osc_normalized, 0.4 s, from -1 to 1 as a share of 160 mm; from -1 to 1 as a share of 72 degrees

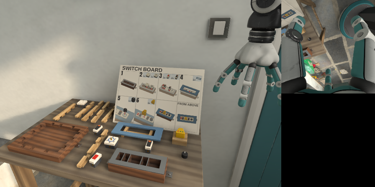R 381 -342 279, 0 0 -100, 0 100 0, 158, tips 0 -90 147, 85 -28 147, 53 73 147, -53 73 147, -85 -28 147. Base. Camera 694 163 497, 3 -91 -40, -100 -3 -2

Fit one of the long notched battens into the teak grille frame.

[0.000, 0.001, 0.000, 0.000, 0.000, 0.000, -1.00, 0.000, 0.000, 0.000, 0.000, 0.000, 0.000, 0.000, 0.000, 0.000, 0.000, 0.000, 0.000, 0.000, 0.000, 0.000, 0.172, 0.151, -0.038]
